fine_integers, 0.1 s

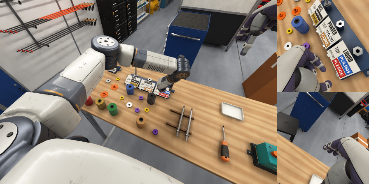R 610 -134 455, 0 0 -100, 100 0 0, 96, tips 15 -12 123, 21 106 124, 4 106 125, -13 107 122, -28 104 102. L 598 64 123, 22 -32 -92, 3 -94 34, 11, tips 15 -28 124, 15 -65 126, 7 -43 74, -10 -40 66, -21 -39 59. Base. Head 25 51. Camera 119 33 645, 57 27 -78, 43 -90 0
61008,-13440,45534,22217,22201,-6,9600,1492,-1201,12307,2112,10563,12424,394,10632,12533,-1256,10667,12163,-2815,10435,10223,59841,6360,12343,27853,943,2997,1071,1510,-2845,12420,1536,-6483,12560,668,-4349,7368,-969,-4019,6580,-2143,-3884,5947,0,0,0,4411,8882

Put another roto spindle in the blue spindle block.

61037,-13441,45521,22221,22204,-1,9600,1492,-1201,12307,2112,10562,12425,393,10631,12533,-1256,10666,12164,-2815,10434,10224,58242,1454,10164,27280,676,2062,1075,1515,-2784,12431,1523,-6462,12558,660,-4379,7312,-973,-4011,6581,-2122,-3887,5952,0,1,0,4411,8882
